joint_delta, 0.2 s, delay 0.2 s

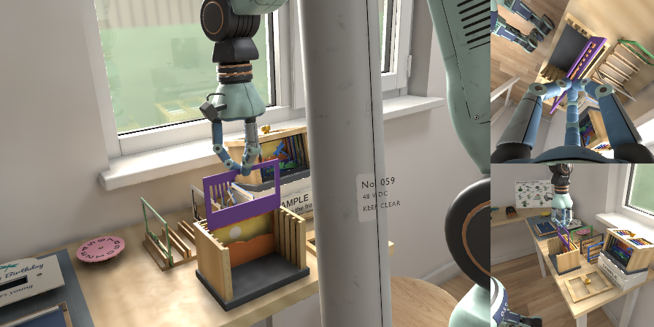R joints -31 5 107 -4 63 12, 339 206 221, -6 0 -100, 94 33 -6, 0, tips 0 -9 146, 5 4 145, -6 4 146. Torso joints 217. Base. Camera -314 333 461, 92 -19 -33, -22 -97 -6

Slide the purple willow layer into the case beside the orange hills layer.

R502505508500487499505t500515492i483489488m517489487 B500500500
